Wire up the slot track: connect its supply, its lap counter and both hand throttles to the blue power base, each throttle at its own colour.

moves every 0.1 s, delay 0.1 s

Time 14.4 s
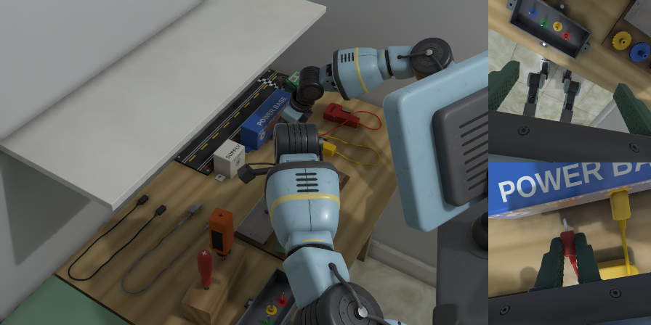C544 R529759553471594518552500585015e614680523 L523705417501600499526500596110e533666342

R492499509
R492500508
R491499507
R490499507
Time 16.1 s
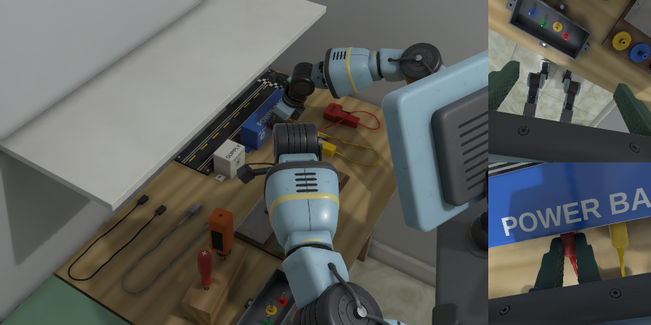C544 R523759557470594518552500585015e609683523 L522705417501600499526500596110e533666342

hold
hold
R501500500500500500519
hold
hold
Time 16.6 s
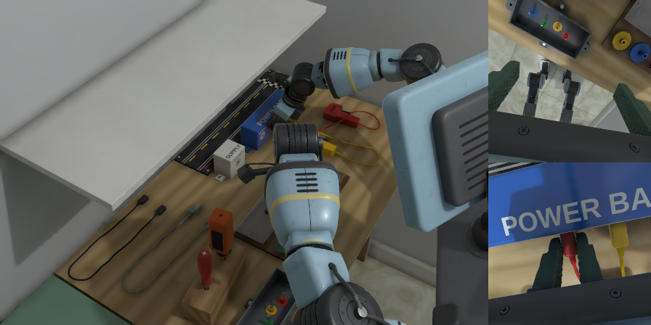C544 R524759557470594518552500585025e609683523 L523705417501600499526500596110e533666342

hold
hold
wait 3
R499500500500500499500
hold
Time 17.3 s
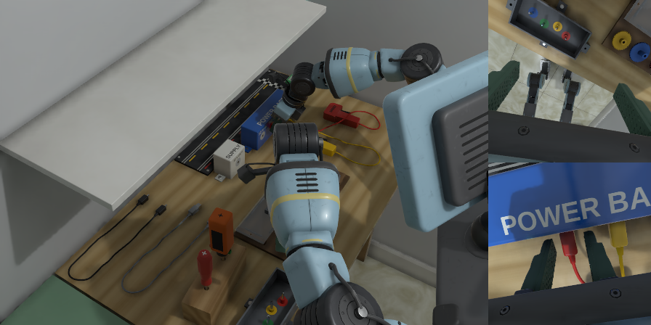C544 R524759557470594518552500585034e609683523 L523705417501600499526500596110e533666342

hold
hold
R503495498
R506490496
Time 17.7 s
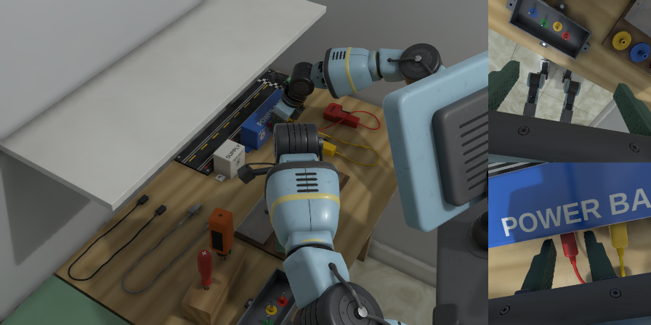C544 R524759557470594518552500585034e608683522 L523705417501600499526500596110e533666342

R510482490499502499500
R513478482498504499500
R517477470498507498500
R520480460498510497500
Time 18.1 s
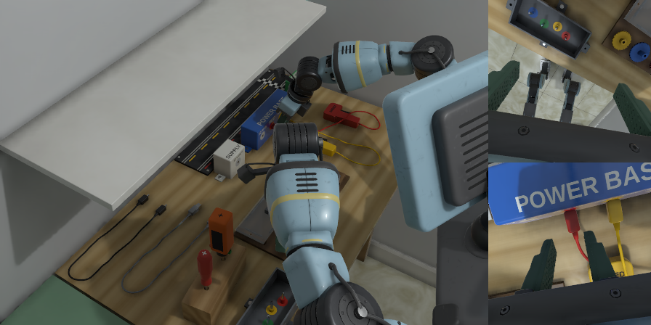C544 R529751551472594518556501583034e614678523 L523705417501600499526500596110e533666342

R522483454497512496500
R523487452497512496500
R523492451497512496500
R523496451496512496500
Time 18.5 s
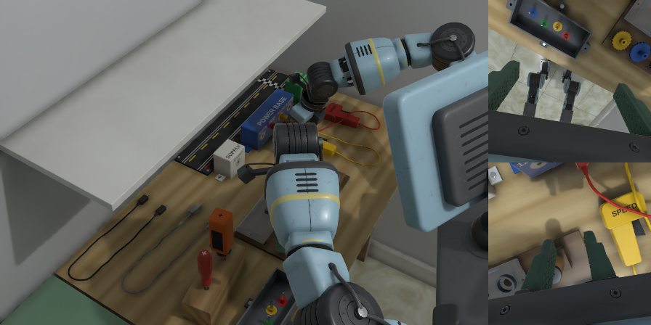C544 R539744532480596519569500572034e622668521 L523705417501600499526500596110e533666342

R522501453496511497500
R520505456496510497500
R516507467497508498500
R510506479498505498500
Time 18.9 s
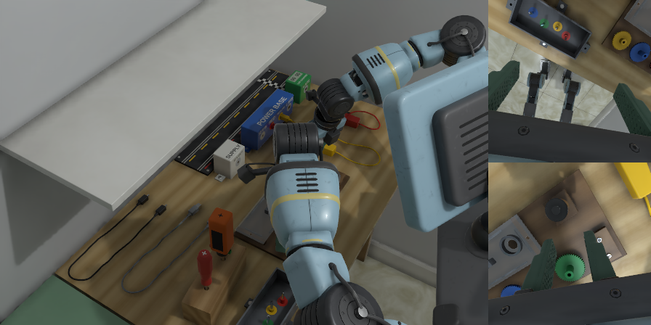C544 R548745512487598517580500560034e625662518 L523705417501600499526500596110e533666342

R505504489
R501502496499501500500
hold
R500500501
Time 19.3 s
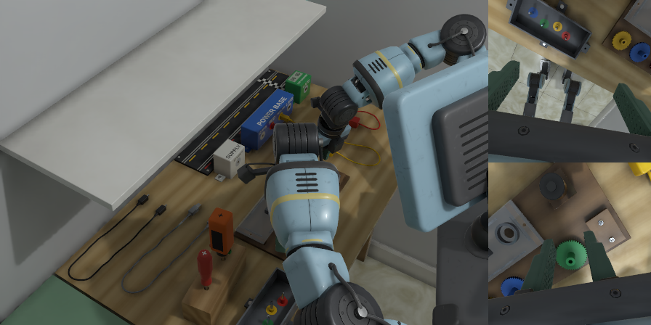C544 R550747508488598516582500557034e624661517 L523705417501600499526500596110e533666342

hold
hold
B504500506
B512502520
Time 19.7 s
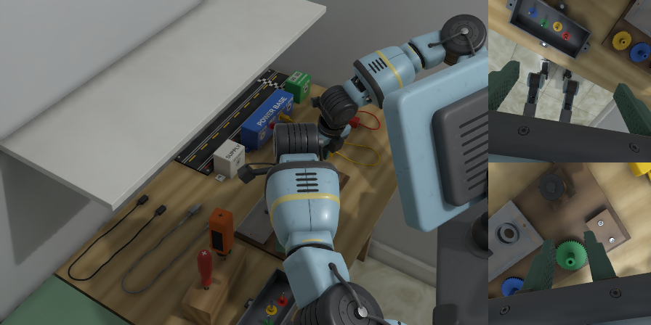C544 R550746508488598516582501557034e624661517 L523705417501600499526500596110e533666342

B522505537
B529507547
B529507546
B521505534
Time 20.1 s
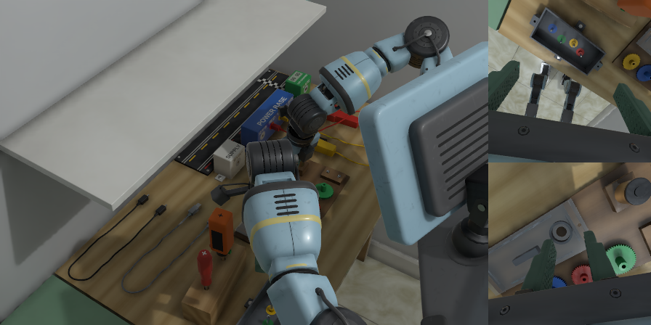C544 R525747498487598514575500566034e603661515 L509705403501600499515500599110e529666333

B509502516
hold
hold
hold
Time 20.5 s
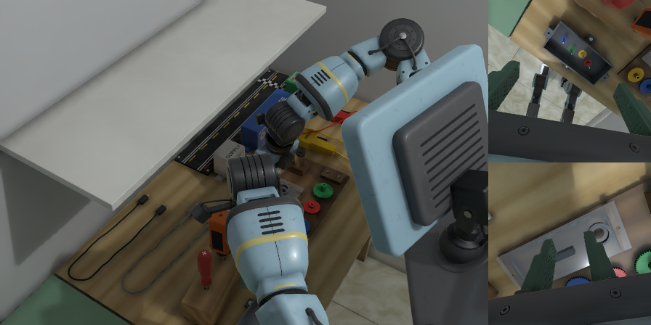C544 R517746492486598514572500570034e588661513 L505705398501600500511500599110e526666326

hold
hold
hold
hold
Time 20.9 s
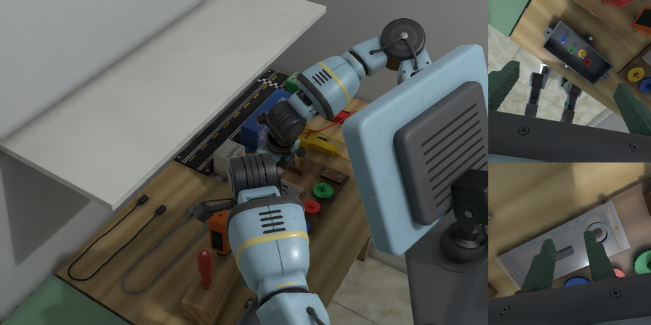C544 R517747493486598514572501570034e589661513 L505705398501600500511500599110e526666326

hold
R495501497500505500503
R489502494499511499506
R481503490498519498500
R473505487497526498500e465506486
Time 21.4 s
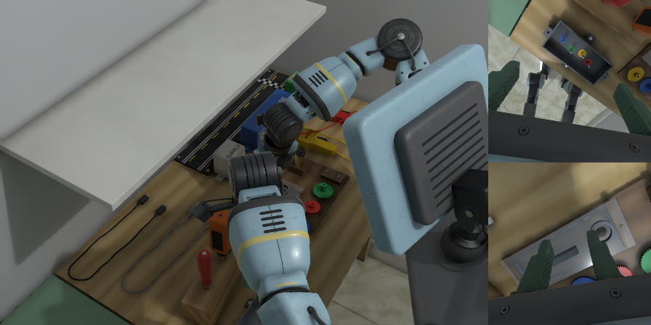C544 R515747491488598514577501564040e586660511 L505705398501600499511500599110e526666326

R468506484496531498500e463519491
R467507483496533499500e464525493
R467506482496533500500e466527492
R466506482495533500500e469526490
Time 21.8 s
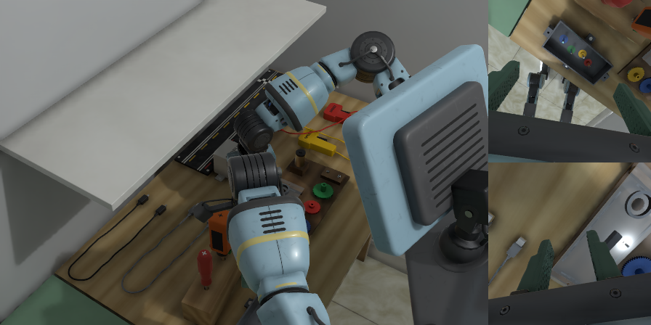C544 R502749484497599512597500525040e570666505 L504705398501600499511500599110e526666326

R466507482495533500500e470529489
R466507483496532501500e473530489
R470511485496531502500e476529489
R474513486496529502500e482521488
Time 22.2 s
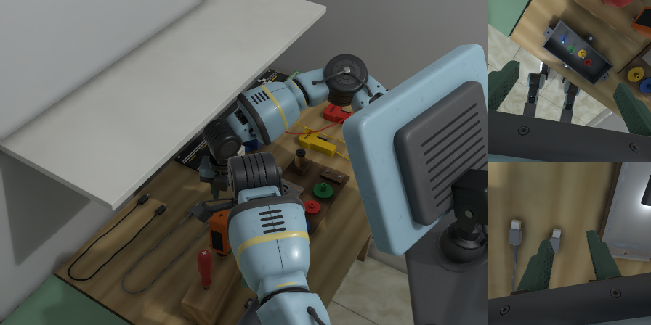C544 R487752476501600505597500475040e556679500 L505705398501600499511500599110e526666326

R482513490497522502500
R490510494499514502500
R496506498500507501500
hold
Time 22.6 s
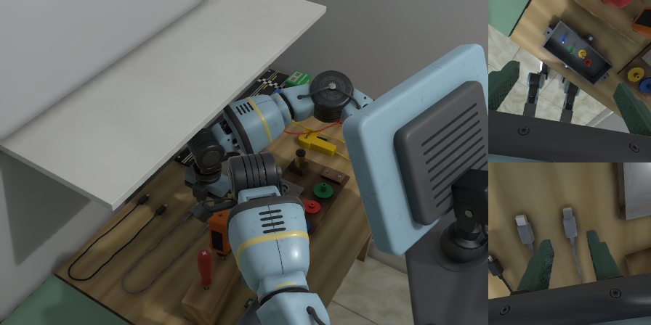C544 R479758471501600500583500444040e550685496 L504705398501600499511500599110e526666326

hold
hold
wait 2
R501500501
R502500501
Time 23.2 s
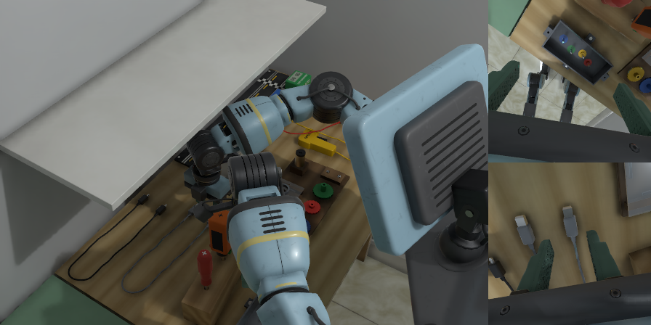C544 R479758471500600500582500443040e550685496 L505705398501600500511500599110e526666326

hold
hold
hold
R500507500499501500500
R500514500499503500500
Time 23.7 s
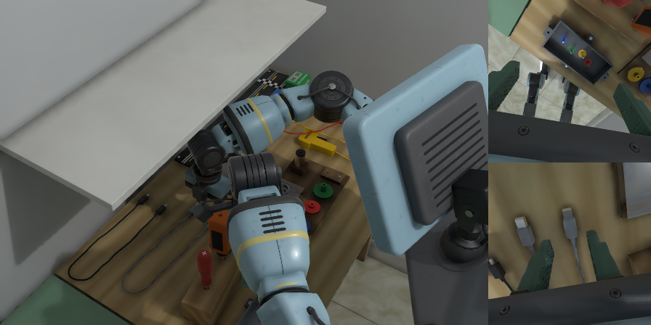C544 R479758472500600501582500443040e550685496 L505705398501600500511500599110e526666326

R501521500500503500500
R501523499500502500500
R501518499500502500500
R500510499
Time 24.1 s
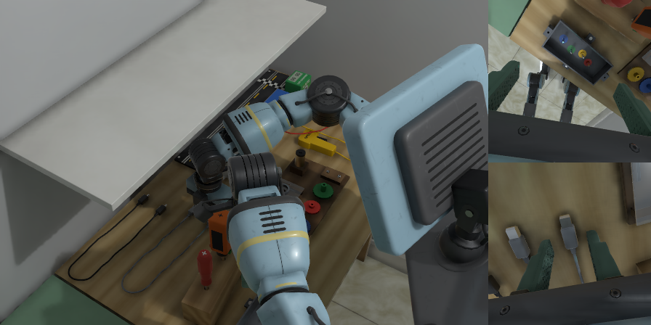C544 R479766472500600500580500440040e549689496 L505705398501600500511500599110e526666326

R500505500
hold
hold
R500499500500500500468
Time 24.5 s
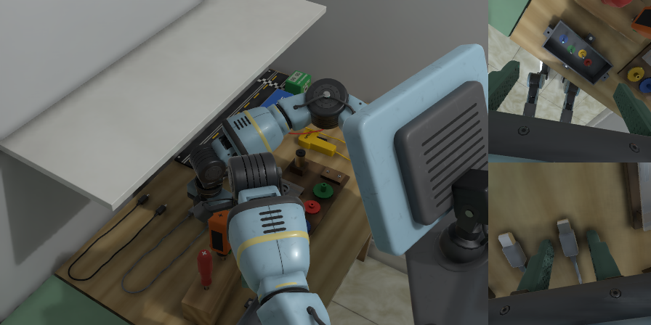C544 R479769471500600500579500439040e549690496 L505705398501600500511500599110e526666326

hold
hold
hold
hold
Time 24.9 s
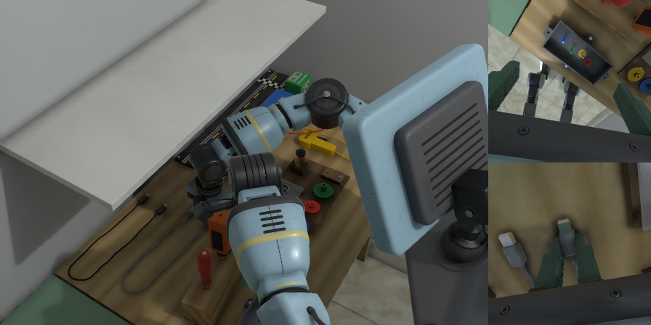C544 R479769471500600500579500439015e549690496 L505705398501600500511500599110e526666326

hold
R501494501
R502487503500499500500
R506474508500498500500
R511465514500497500500
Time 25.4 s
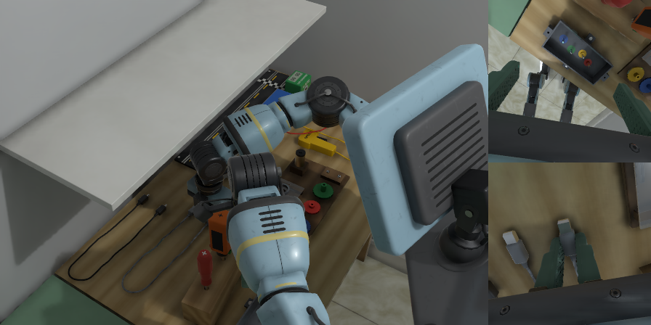C544 R480766472500600500579500439015e550688497 L504705398501600500511500599110e526666326

R517463523500495500500
R523469531500493499500
R529481539500491499500e533497529
R533492544500488499500
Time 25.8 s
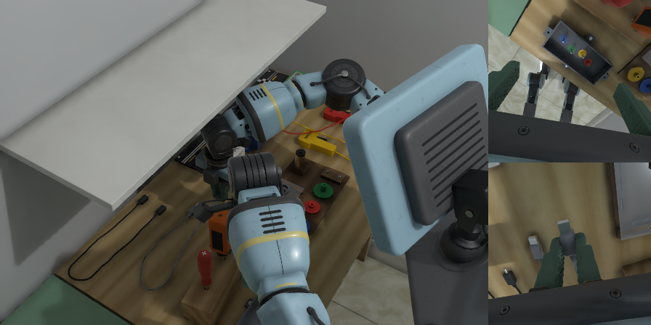C544 R487751482500600500584500445015e559681505 L505705398501600500511500599110e526666326

R534498547500486499500
R532499548501485499500
R531500549501484499500
R530501550501482500500
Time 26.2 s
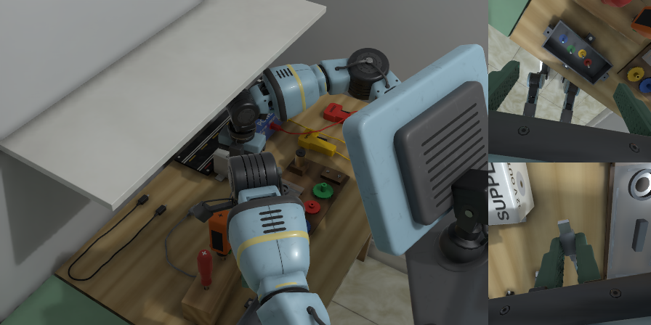C544 R501749502500600501593500463015e576683517 L505705398501600500511500599110e526666326

R530501551501481500500
R530500551501479499500
R530500551501477499500
R529500550501476500500e528516510
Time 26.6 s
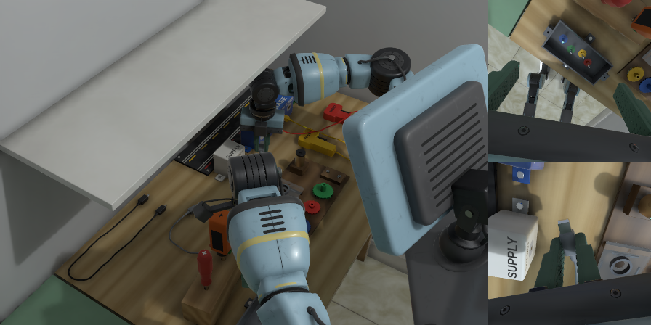C544 R514749524500600502600500491015e591688525 L505705398501600500511500599110e526666326

R530501550501475500500e528517508
R530501551502474500500e525515506
R529500551502473500500e521512504
R529500550502471500500e517511503
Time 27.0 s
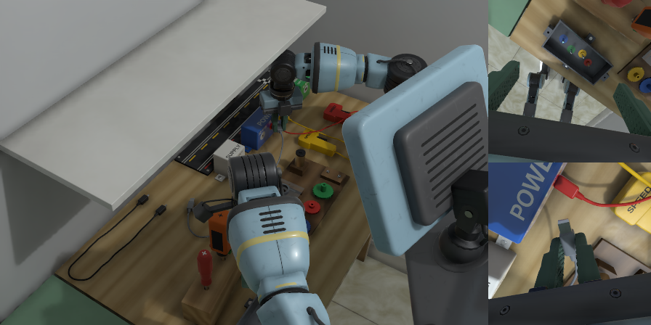C544 R527749547498600503596501528015e603695528 L505705398501600500511500599110e526666326

R528504548501470500500
R527509545501470500500
R521517536502472501500
R514523525502475501500
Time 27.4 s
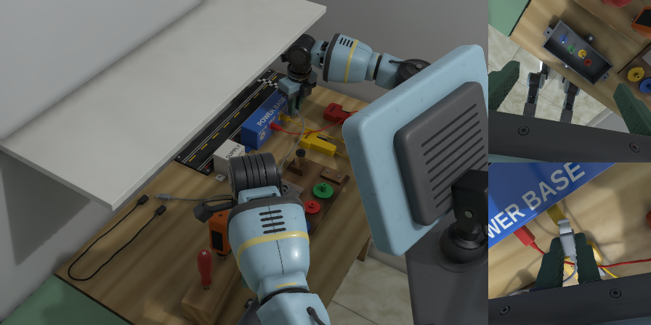C544 R539751568496600503575501566015e609699529 L505705398501600500511500599110e526666326

R508522514501481500500
R503516506500488500500
R500508501
hold
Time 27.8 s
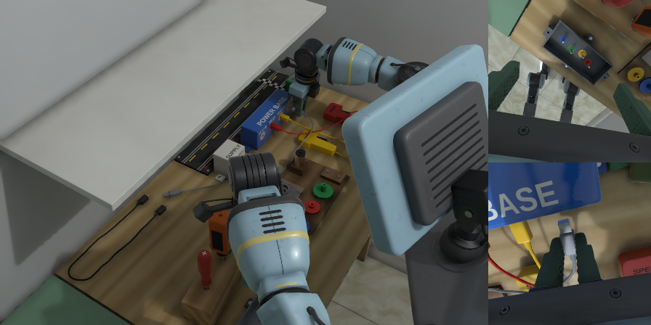C544 R543760575494600503553500585015e610701530 L505705398501600500511500599110e526666326

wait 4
R500500499
hold
hold
hold
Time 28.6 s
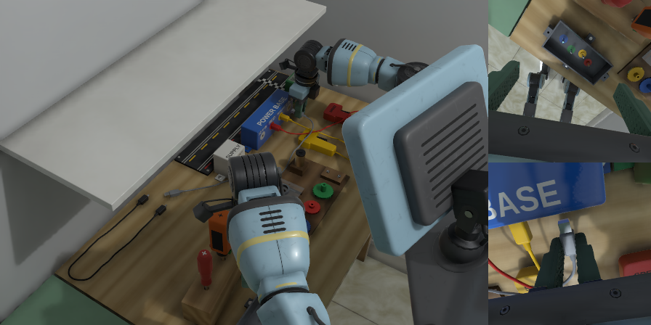C544 R543760575494600503553500585015e610701530 L505705398501600500511500599110e526666326

R498500504501499500500
R497500508
R496500510
R494500509
R492499508
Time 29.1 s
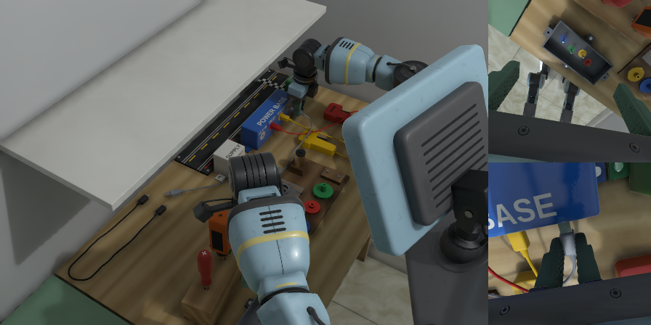C544 R542761578494600504552500585015e607700529 L505705398501600499511500599110e526666326

R491499507
R489500508
R488500509
R486500510
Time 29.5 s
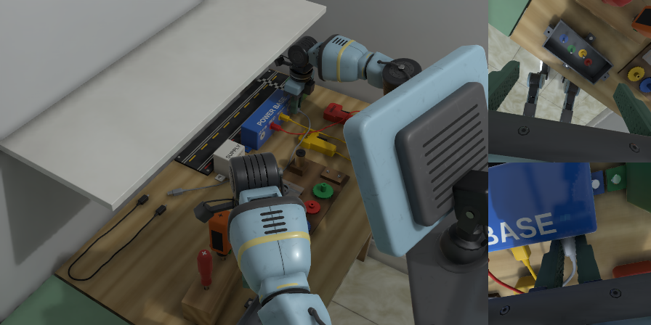C544 R539760579496600502552501586015e600698528 L505705397501600500511500599110e526666326

R485500511503500503500
R487500510
R489501509
R494501505
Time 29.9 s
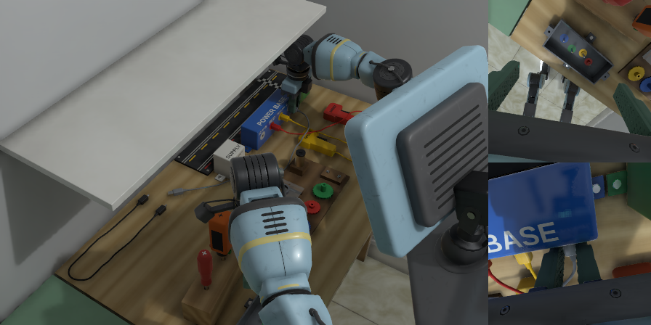C544 R538760580498600500552501586015e594697527 L505705397501600500511500599110e526666326

R500501501
R501501500
hold
hold
